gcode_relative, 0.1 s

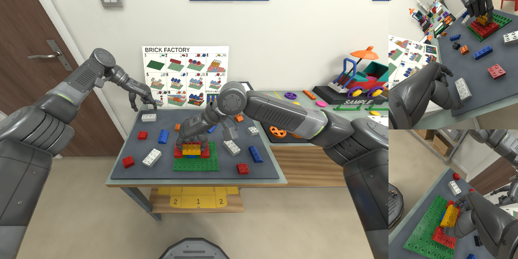R 456 9 61, 0 0 -100, 0 100 0, 39, tips 15 10 124, 14 82 125, 6 45 63, -10 43 56, -22 42 51. L 666 221 75, 0 0 -100, -7 100 0, 48, tips 15 -4 124, 15 -90 125, 7 -43 74, -10 -40 66, -21 -40 59. Base. Head 0 34. Camera 185 0 435, 70 0 -72, 0 -100 0

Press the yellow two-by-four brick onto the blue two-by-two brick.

T1 G91 G1 X0.2 Y-0.2 Z-2.7 A0.0 B0.0 C0.0 S23.8
T1 M100 (thumb) 0.4 1.6 -0.5
T1 M100 (index) 0.4 -1.9 -0.6
T2 G91 G1 X0.0 Y0.0 Z0.0 A0.0 B0.0 C0.0 S48.3
